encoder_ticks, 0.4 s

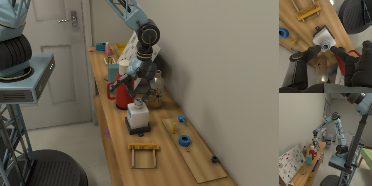R joints 36 26 29 117 -16 45 -148, 593 -103 175, -7 3 -100, -87 48 7, 29, tips 0 -26 176, 30 117 163, 0 26 178, -30 116 164. Torso joints 494. Base. Camera 500 -932 714, 10 84 -53, 100 -9 4
2455,2338,2383,3382,1867,2563,367,29,0,-26,176,30,117,163,0,26,178,-30,116,164,494,0,0,2048

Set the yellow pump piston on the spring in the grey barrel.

2464,2319,2392,3354,1888,2609,364,34,0,-30,176,30,124,157,0,28,178,-30,123,158,494,0,0,2048
